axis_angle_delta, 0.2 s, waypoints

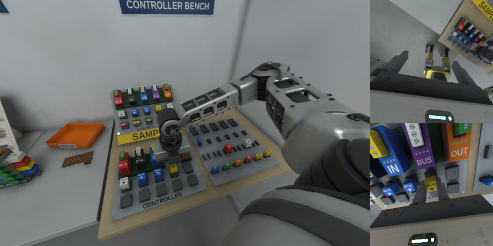R 361 -178 50, 0 0 -100, -31 -95 0, 25. L 364 174 472, 0 0 -100, 0 -100 0, 110. Base. Head -36 38. Camera 110 -50 478, 64 -46 -62, -58 -81 0

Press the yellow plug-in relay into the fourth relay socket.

right position: 0.0 0.0 0.0; rotation: -0.51 -0.17 0.84 0.1; gripper: 0.0
left position: 0.0 0.0 0.0
base: 0.0 0.0 0.0
